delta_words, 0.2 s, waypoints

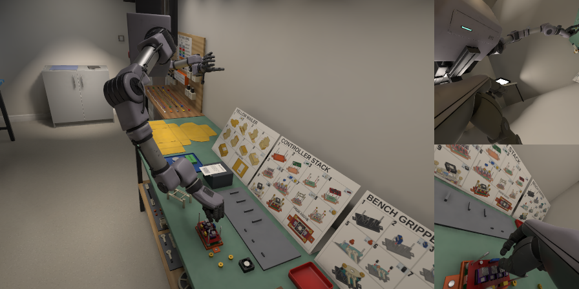R 36 650 703, 11 98 -17, 98 -14 -17, 0, tips 15 36 124, 21 56 125, 5 44 74, -11 40 66, -27 37 59. L 21 229 1455, 87 -18 -46, 49 39 78, 96, tips 15 12 123, 26 -105 124, 5 -106 125, -16 -106 122, -40 -102 103. Base. Camera 727, 3 44 90, 100 -7 0

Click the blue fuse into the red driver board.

R down 8 away 1 tipaway 0t500501500i500500500m500500500r500500500l500500500 L right 0t500500500i500500500m500500500 B500500500
